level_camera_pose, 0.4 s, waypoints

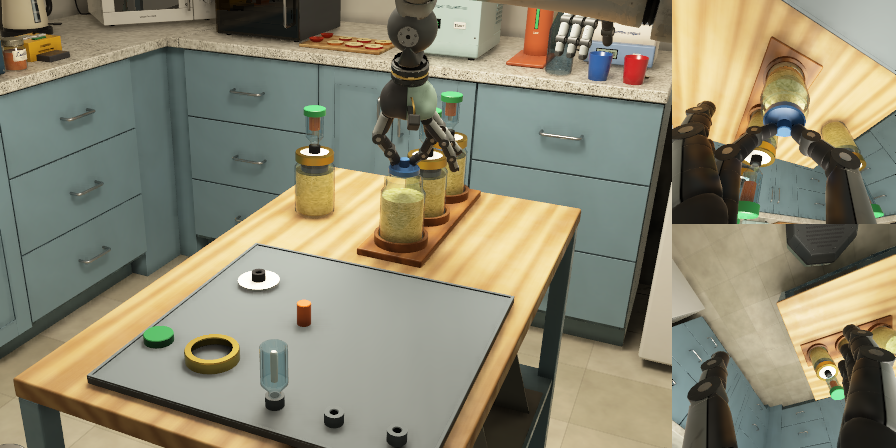R 470 283 1481, 0 100 0, -67 0 -74, 126, tips 0 -75 145, 23 74 147, 0 74 147, -23 74 147. L 122 442 1292, 1 97 24, -100 0 5, 14, tips 0 17 145, 23 -82 143, 0 -15 147, -23 -90 139. Base. Camera 615, 0 40 92, 100 -1 0
R618571620500600500433500426126t500500500i500500500m500500500r500500500 L531610573501597524400500505014t500500500i500500500m500500500r500500500 B500500500

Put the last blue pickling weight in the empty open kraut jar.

L531613573501597523400500505000t500494498m500508497r500498500
